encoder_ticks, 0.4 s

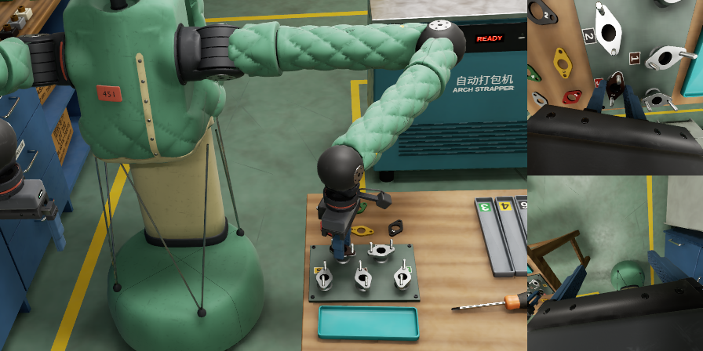R joints 112 22 -93 81 109 -98 60, 835 7 1087, 0 0 -100, 0 -100 0, 110. L joints -49 96 49 118 93 -88 104, 599 542 842, 0 0 -100, 95 -33 0, 32. Torso joints 482. Camera 1693 545 1889, -78 -11 -61, -7 99 -9
3319,2294,990,2970,3288,935,2733,110,1494,3142,2606,3392,3111,1047,3228,32,482

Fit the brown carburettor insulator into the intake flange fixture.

3319,2294,990,2971,3288,935,2733,110,1500,3143,2608,3392,3115,1040,3228,0,482
